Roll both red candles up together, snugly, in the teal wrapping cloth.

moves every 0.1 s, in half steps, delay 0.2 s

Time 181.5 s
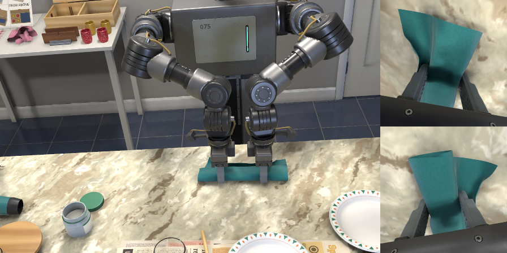C537 R502743509499600500506500600047e452650537 L533743507500600501494501400047e581644533

R498462479486500499500 L499462482484500501500
R498446466474500501497 L498448469473500503497
R498436456466500502500 L497438460466500502500
R496438452463500503500 L496438455463500503500
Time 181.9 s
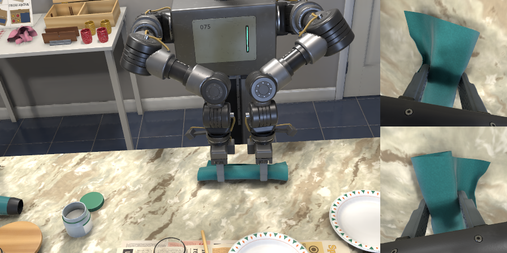C537 R502738506500600494506506600045e452647537 L533738504500600494494494400045e582641534

R496444448462500501500e497456515 L498442449462500501500
R496450445462500501500 L496448448463500503500
R497468463474500501500 L497466463474500501500
R499484484
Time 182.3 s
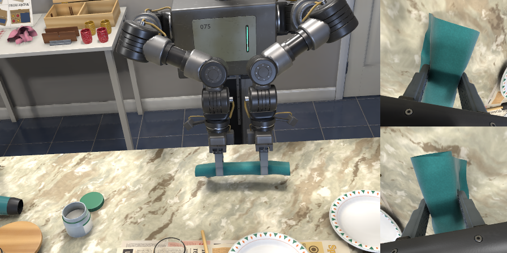C537 R501727497498595470505530595045e450639540 L533727495498595470494470405045e584634537

hold
hold
hold
hold
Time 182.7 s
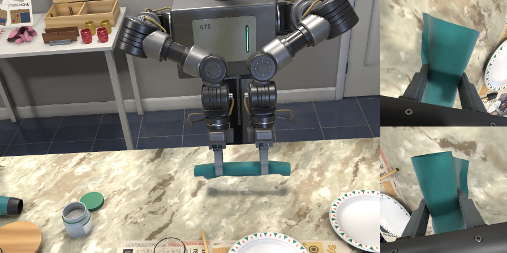C537 R501724493498593463505537593045e450636541 L532724491498593463495462407045e584631538

hold
hold
hold
R501514528504502501500 L502514531504500501500e502498501
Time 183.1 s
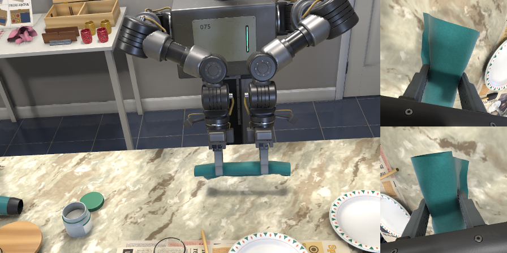C537 R501724493498593463505537593045e450636541 L532724492498593463495463407045e584631538

R504530558510502500500 L503530560510500500500
R504540575516500499500 L504540575516500499500
R504544572520500497500 L505544574521500498500
R502550564528500499500 L504550565530500497500
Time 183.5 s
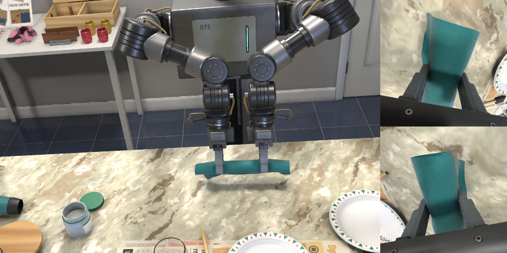C537 R501728500498594467506533594045e450637541 L533728499498594466495466406045e585632538

R503556557537502497500 L503556557537502497500
R503554550540502497500 L504554548540502497500
R503548542537502497500 L502548544538500499500e492534487
R501530528524500498500 L503528530526500499500
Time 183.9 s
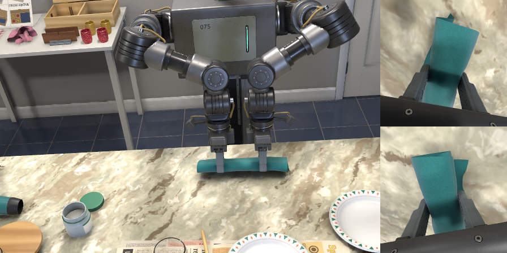C537 R502737513499599486506514599045e449643538 L534738511499599486494486401045e585637536

R500512513510500500519 L500510513510500500519
R499502504503500500500
hold
hold
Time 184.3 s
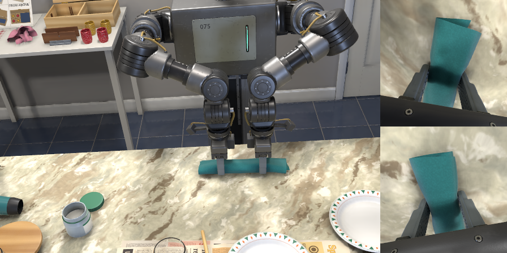C537 R502742517500600500506500600051e449649537 L534742516500600501494500400045e584642534

hold
hold
R502500501
hold
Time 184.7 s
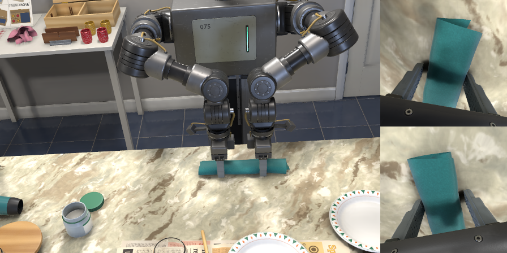C537 R502743517500600500506500600064e449649537 L534743516500600501494501400064e584642534

hold
hold
hold
R497460500500500500506e498466509 L502460501500500500506
R493422502500500500511 L506422502500500500510
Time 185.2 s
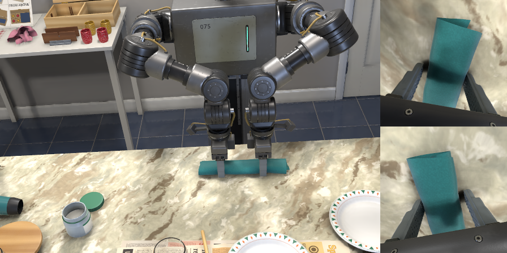C537 R502743517500600500506500600064e449649537 L534743516500600500494500400064e584642534

R472402507499500494500 L528404503499500504500
R448412514498500489500 L554414508500500510510
R424426516499500484500 L577428507501500516500
R414440516500500483505 L587438507503500517500e624470547
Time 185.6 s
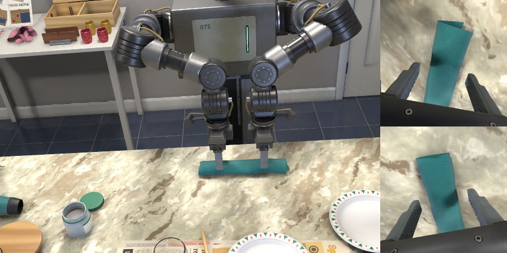C537 R501731518501600500506500600075e446640539 L536731516499600500494500400074e588634537

R407444518500500483500 L594444507501500518500e626478556
R413446520500500483500 L588446508503500517500e618484560
R441464516 L560464507502500511500e575494540
R477486508501500496500 L525484503502500504503
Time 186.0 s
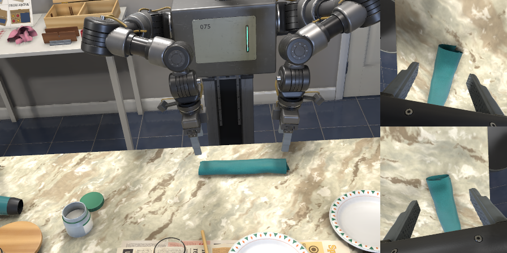C537 R485718521512599499506500600080e421634546 L552718517488599501494500400078e612628546

L504500498
hold
hold
hold
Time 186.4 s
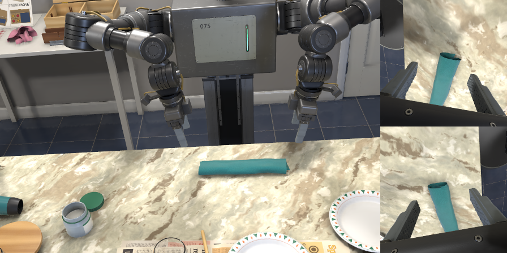C537 R477713523517598499506500600080e411633551 L560713518482598501494500400081e622627551

hold
R500498500
hold
hold
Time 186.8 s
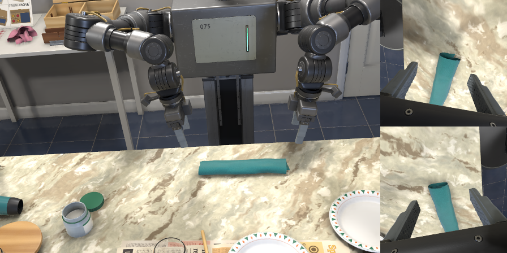C537 R477713523517599499506500600080e411633551 L560713518483598502494501400081e621627551

hold
hold
hold
hold
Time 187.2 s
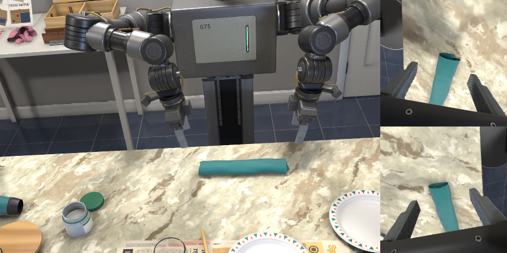C537 R477713523517599499506500600080e411633551 L560713518483598502494501400081e621627551

hold
hold
hold
hold
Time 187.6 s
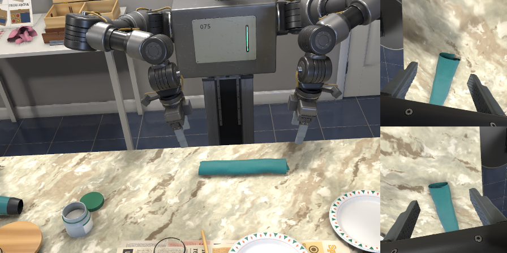C537 R477713523517599499506500600080e411633551 L560713518483598502494501400081e621627551

hold
hold
hold
hold
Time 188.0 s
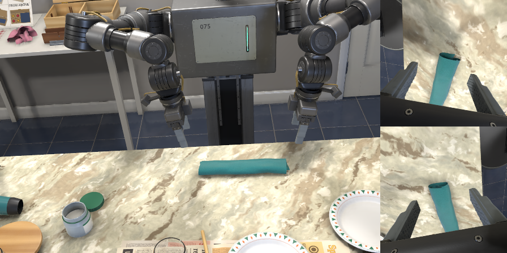C537 R477713523517599499506500600080e411633551 L560713518483598502494501400081e621627551

done
